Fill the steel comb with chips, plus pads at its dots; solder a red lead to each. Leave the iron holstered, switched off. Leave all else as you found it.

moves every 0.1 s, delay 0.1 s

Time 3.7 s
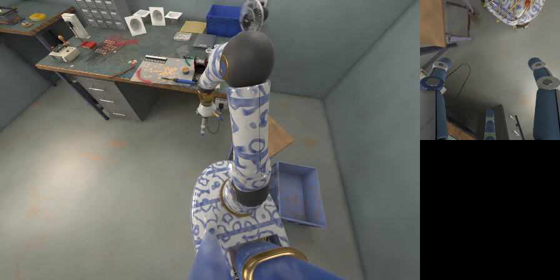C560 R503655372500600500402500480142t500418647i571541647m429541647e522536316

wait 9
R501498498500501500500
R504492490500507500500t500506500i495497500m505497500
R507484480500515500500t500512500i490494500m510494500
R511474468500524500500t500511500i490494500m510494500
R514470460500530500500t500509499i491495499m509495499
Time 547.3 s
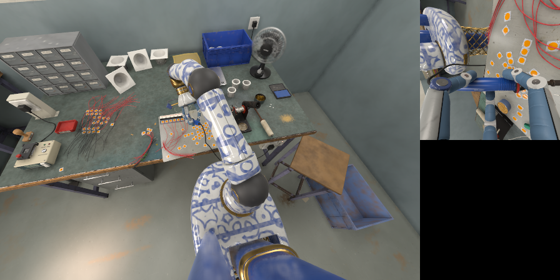C561 R479651361533571438516561578043t500464647i532515647m486509648e495573335

hold
hold
hold
hold
hold
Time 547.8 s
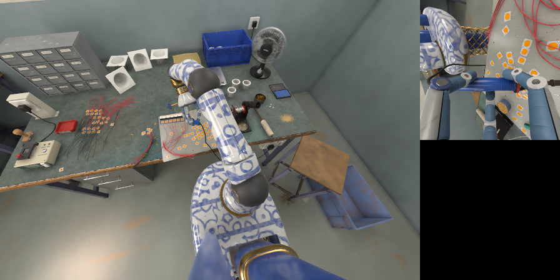C561 R479651361533571438516561578043t500464647i532515647m486509648e495573335

hold
hold
hold
hold
hold
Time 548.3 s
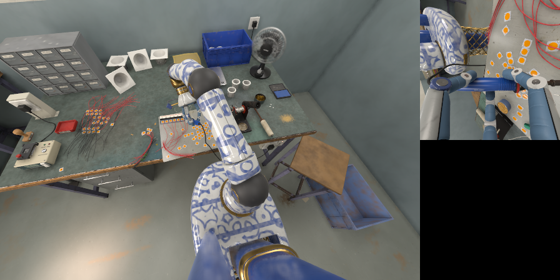C561 R479651361533571438516561578043t500464647i532515647m486509648e495573335

hold
hold
hold
hold
hold
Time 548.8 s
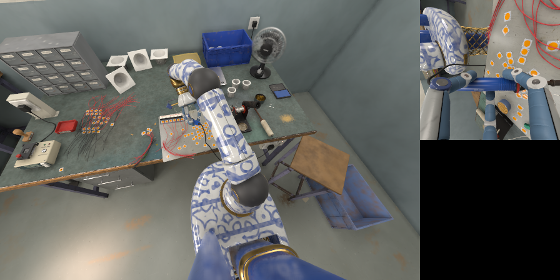C561 R479651361533571438516561578043t500464647i532515647m486509648e495573335

hold
hold
hold
hold
hold
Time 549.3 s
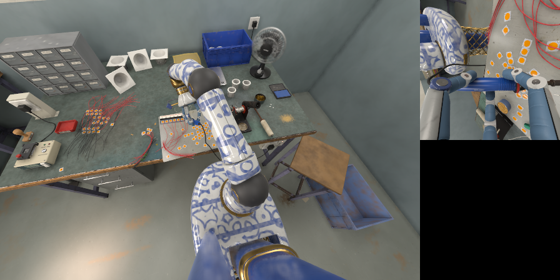C561 R479651361533571438516561578043t500464647i532515647m486509648e495573335

hold
hold
hold
hold
hold
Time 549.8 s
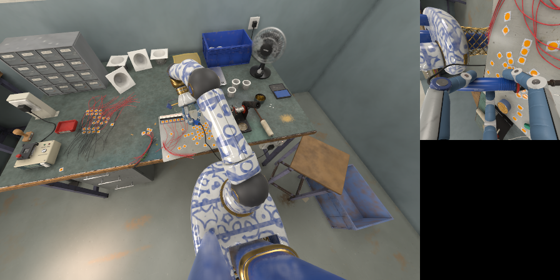C561 R479651361533571438516561578043t500464647i532515647m486509648e495573335

hold
hold
hold
hold
hold
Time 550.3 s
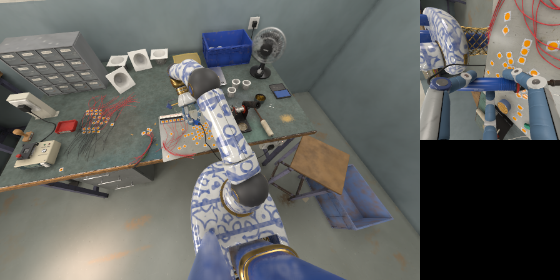C561 R479651361533571438516561578043t500464647i532515647m486509648e495573335

hold
hold
hold
hold
hold
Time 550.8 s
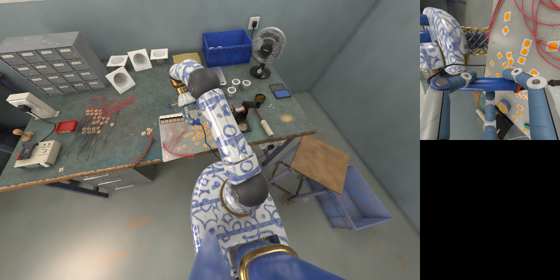C561 R479651361533571438516561578043t500464647i532515647m486509648e495573335

hold
hold
hold
hold
hold
